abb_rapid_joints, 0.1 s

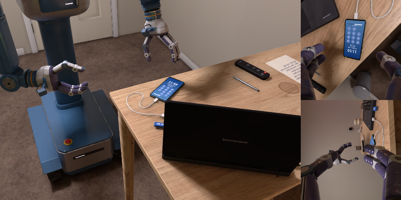R joints 115 4 105 112 -87 9, 582 -34 126, 44 90 4, 0 4 -100, 50, tips 0 -34 145, 12 33 146, -12 33 146. L joints 149 5 108 -24 -22 49, 590 270 136, 33 10 -94, -80 -50 -33, 101, tips 0 60 145, 12 -58 146, -12 -58 146. Torso joints 651. Camera 1412 -195 705, -69 35 -63, 44 90 3
T_ROB_R: MoveAbsJ [115.1,4.0,104.6,112.4,-87.2,9.1], vmax, fine, tool0;
T_ROB_R: g_MoveTo 49.8;
T_ROB_R: Set_thumb [0.0,-34.0,145.2];
T_ROB_R: Set_index [11.5,32.7,146.4];
T_ROB_R: Set_middle [-11.5,33.1,146.4];
T_ROB_L: MoveAbsJ [149.4,4.9,108.2,-23.8,-22.3,48.6], vmax, fine, tool0;
T_ROB_L: g_MoveTo 100.7;
T_ROB_L: Set_thumb [0.0,59.6,145.1];
T_ROB_L: Set_index [11.5,-58.4,146.0];
T_ROB_L: Set_middle [-11.5,-58.0,146.3];
Set_torso [651.1];

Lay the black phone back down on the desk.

T_ROB_R: g_MoveTo 50.0;
T_ROB_R: Set_thumb [0.0,-34.2,145.1];
T_ROB_R: Set_index [11.5,32.8,146.3];
T_ROB_R: Set_middle [-11.5,33.2,146.4];
T_ROB_L: MoveAbsJ [149.2,5.3,108.2,-24.5,-22.1,49.0], vmax, fine, tool0;
T_ROB_L: g_MoveTo 101.0;
T_ROB_L: Set_thumb [0.0,59.3,145.2];
T_ROB_L: Set_index [11.5,-58.6,146.0];
T_ROB_L: Set_middle [-11.5,-58.4,146.2];
